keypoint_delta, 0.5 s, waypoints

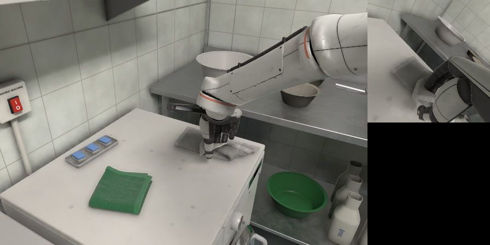R 96 501 745, 2 99 10, 20 -11 97, 47, tips 21 32 177, 30 101 178, 5 99 178, -18 101 172, -39 105 155. Camera 546, 1 49 87, 100 -2 0

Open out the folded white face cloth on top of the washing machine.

R499505498503498514497501485t500507500i500492500m500490500r500492500l500491500
